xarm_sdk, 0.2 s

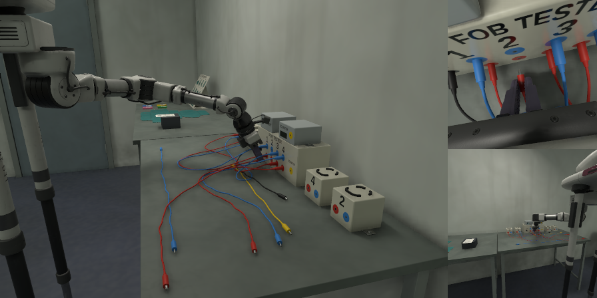R 893 104 860, 43 0 -90, -1 -100 0, 10. Base. Camera 471 -944 1239, 25 93 -29, 97 -26 -1
arm.set_servo_cartesian([893.5, 103.7, 860.4, -180.0, -25.7, -0.3])
arm.set_gripper_position(79)
base.move(0.0, 0.0, 0.0)

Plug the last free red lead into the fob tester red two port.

arm.set_servo_cartesian([904.1, 100.8, 861.4, -179.9, -25.7, -0.3])
arm.set_gripper_position(2)
